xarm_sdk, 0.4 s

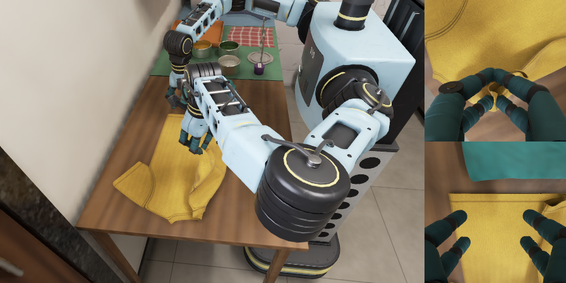R 486 -78 86, 0 0 -100, -100 0 0, 63, tips 19 -40 131, 19 40 131, -19 40 131, -19 -40 131. L 404 181 149, 14 -8 -99, -50 -87 0, 0, tips 18 3 131, 19 -6 133, -19 -8 130, -19 7 129. Base. Camera 301 645 658, 9 -68 -72, -99 -11 -2
right.set_servo_cartesian([485.9, -78.3, 85.9, 179.9, 0.0, -89.8])
right.set_gripper_position(480)
right.move_thumb(18.6, -39.8, 130.8)
right.move_index(18.6, 39.5, 130.8)
right.move_middle(-18.6, 39.6, 130.9)
right.move_ring(-18.6, -39.8, 130.8)
left.set_servo_cartesian([403.6, 181.2, 149.1, -179.9, -9.3, -29.8])
left.set_gripper_position(0)
left.move_thumb(18.3, 3.2, 130.8)
left.move_index(18.6, -5.7, 132.7)
left.move_middle(-18.6, -8.1, 130.0)
left.move_ring(-18.6, 7.2, 129.5)
base.move(0.0, 0.0, 0.0)

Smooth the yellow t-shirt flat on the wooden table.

right.set_servo_cartesian([486.0, -78.3, 85.9, 179.9, 0.0, -89.8])
right.set_gripper_position(483)
right.move_thumb(18.6, -40.0, 130.8)
right.move_index(18.6, 39.8, 130.8)
right.move_middle(-18.6, 39.9, 131.0)
right.move_ring(-18.6, -40.1, 130.8)
left.set_servo_cartesian([362.2, 185.1, 166.4, -180.0, -4.2, -25.5])
left.move_thumb(18.4, -23.5, 111.6)
left.move_index(18.6, 35.8, 97.9)
left.move_middle(-18.6, 28.1, 102.5)
left.move_ring(-18.6, -27.8, 103.1)
